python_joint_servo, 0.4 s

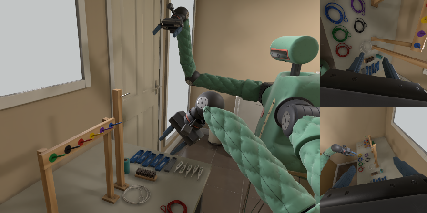R joints 90 28 -34 103 -83 85 2, 694 -26 714, 28 81 -52, 96 -28 8, 110. L joints 3 74 22 139 -106 87 109, 569 452 328, 62 -9 -78, 71 -36 60, 54. Torso joints 637. Camera 451 1110 679, 21 -93 -30, -97 -23 2
right.servo_j([1.569, 0.492, -0.601, 1.792, -1.449, 1.485, 0.030])
right.gripper.move(0.110)
left.servo_j([0.046, 1.294, 0.388, 2.420, -1.848, 1.515, 1.910])
left.gripper.move(0.054)
torso.move(0.637)

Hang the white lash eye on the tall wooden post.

left.servo_j([0.162, 1.348, 0.096, 2.354, -1.816, 1.395, 2.190])
left.gripper.move(0.044)
